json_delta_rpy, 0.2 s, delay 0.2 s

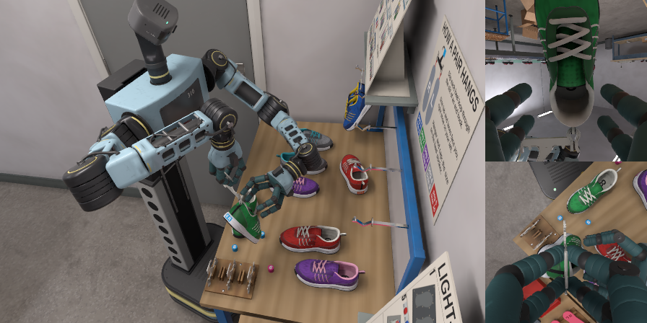R 360 -141 1156, -8 5 -100, 41 91 1, 0, tips 19 -6 130, 19 6 130, -19 6 131, -19 -6 130. L 415 -113 1046, -41 -87 -25, 89 -44 6, 66, tips 18 41 131, 19 -41 131, -19 -41 131, -19 42 131. Base. Camera 806 -667 1835, -44 59 -67, 86 50 -12

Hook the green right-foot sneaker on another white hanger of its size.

{"right": {"position": {"x": 8.0, "y": -0.3, "z": 1.0}}, "left": {"position": {"x": -11.9, "y": 21.5, "z": -16.4}, "rotation": {"roll": 3.8, "pitch": -8.4, "yaw": -10.8}, "grip": 0.76}}
